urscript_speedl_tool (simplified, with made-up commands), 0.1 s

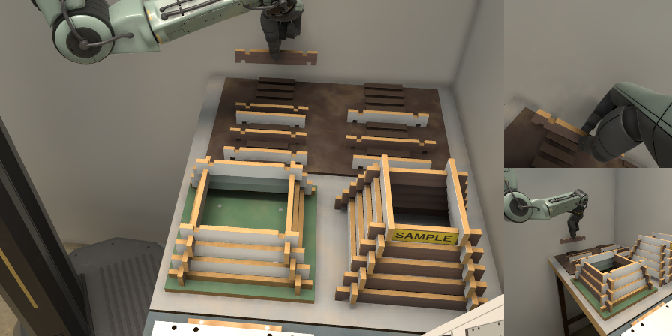R 40 682 1006, 1 100 1, 22 -1 97, 0, tips 19 44 148, 22 67 150, 8 52 82, -13 48 74. Base. Camera 818, -2 73 69, 100 2 0

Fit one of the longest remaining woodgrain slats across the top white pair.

speedl(in_tool([-0.040, -0.265, -0.067, -0.02, 0.00, 0.18]), a=5)
rq_move(255)
set_thumb([0.000, 0.000, 0.000])
set_index([0.000, 0.000, 0.000])
set_middle([0.000, -0.001, -0.013])
set_ring([0.000, 0.005, -0.011])
set_base([0.000, 0.000, 0.00])
